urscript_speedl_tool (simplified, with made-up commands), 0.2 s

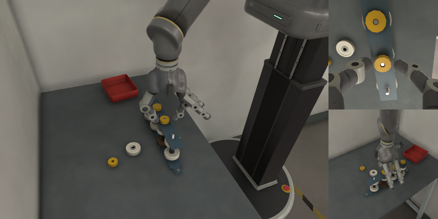R 14 507 583, 0 100 0, 98 0 18, 37, tips 0 -31 176, 30 123 158, 0 29 178, -30 125 157. Base. Camera 629, 2 63 77, 100 -2 0

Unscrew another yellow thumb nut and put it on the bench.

speedl(in_tool([0.000, 0.000, 0.000, 0.00, 0.00, 0.00]), a=5)
rq_move(195)
set_thumb([0.000, 0.010, 0.002])
set_index([0.000, 0.000, 0.000])
set_middle([0.000, 0.000, 0.000])
set_ring([0.000, 0.000, 0.000])
set_base([0.000, 0.000, 0.00])
